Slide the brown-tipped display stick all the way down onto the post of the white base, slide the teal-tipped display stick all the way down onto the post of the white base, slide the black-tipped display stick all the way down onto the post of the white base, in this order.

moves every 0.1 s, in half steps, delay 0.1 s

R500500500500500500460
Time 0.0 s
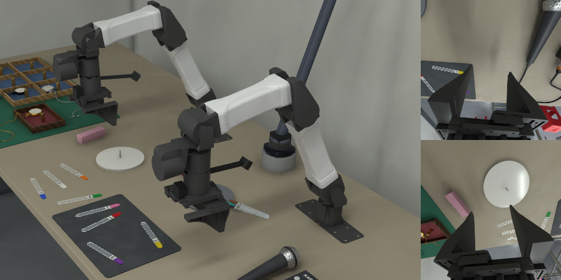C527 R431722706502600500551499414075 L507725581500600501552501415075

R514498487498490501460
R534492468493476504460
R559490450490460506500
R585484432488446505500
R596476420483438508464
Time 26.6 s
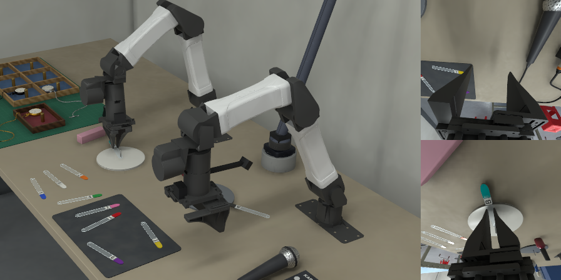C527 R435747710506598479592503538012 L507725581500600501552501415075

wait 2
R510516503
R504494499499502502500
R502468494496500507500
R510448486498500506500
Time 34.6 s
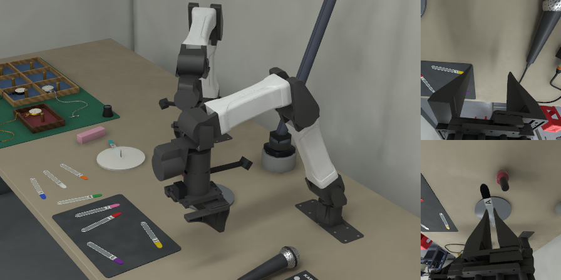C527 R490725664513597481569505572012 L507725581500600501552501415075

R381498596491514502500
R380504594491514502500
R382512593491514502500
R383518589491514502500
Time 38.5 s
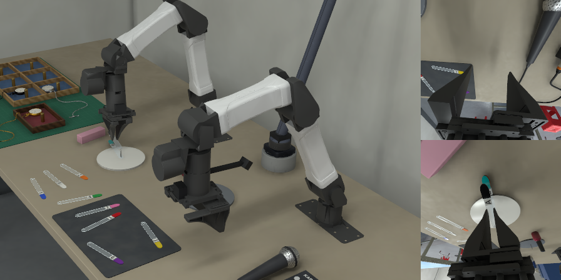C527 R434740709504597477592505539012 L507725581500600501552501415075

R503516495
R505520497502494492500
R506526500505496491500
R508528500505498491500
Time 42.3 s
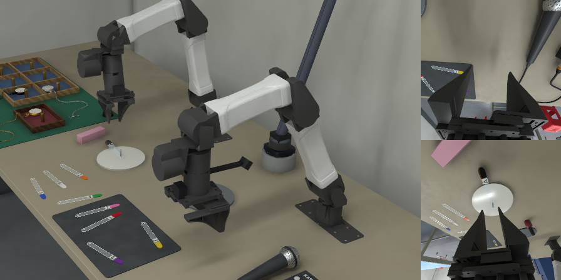C527 R435725710508598479591502541030 L507725581500600501552501415075

hold
hold
hold
hold
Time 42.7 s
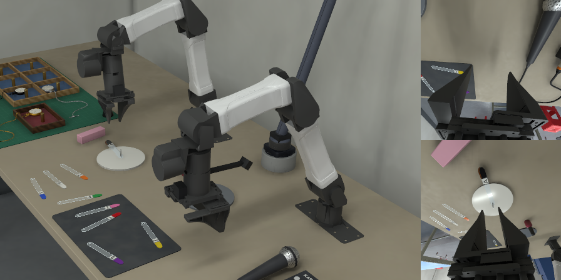C527 R435725710508598479591502541030 L507725581500600501552501415075

hold
hold
hold
hold
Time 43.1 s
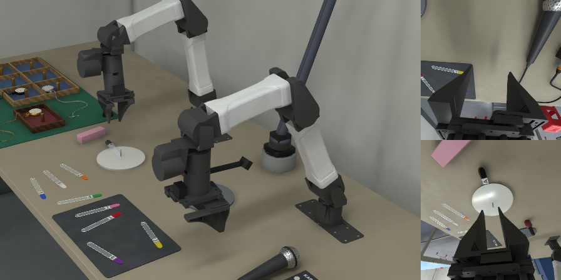C527 R435725710508598479591502541030 L507725581500600501552501415075

done
